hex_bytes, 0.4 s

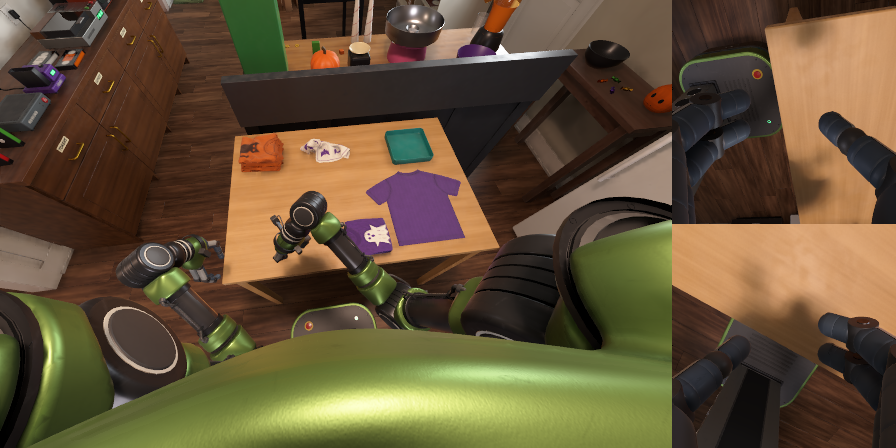R -138 685 243, -10 99 12, 73 -1 69, 47, tips 0 -32 146, 12 32 147, -12 31 147. L -370 684 188, 8 100 -4, 10 4 99, 47, tips 0 33 145, 12 -31 147, -12 -31 146. Base. Camera 822, 0 90 44, 100 0 0

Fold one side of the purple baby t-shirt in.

7FB8067FE800800800A088008008008008008008008008007FA8017FE8008008009EF8008008008008008008008008008B01A47FA
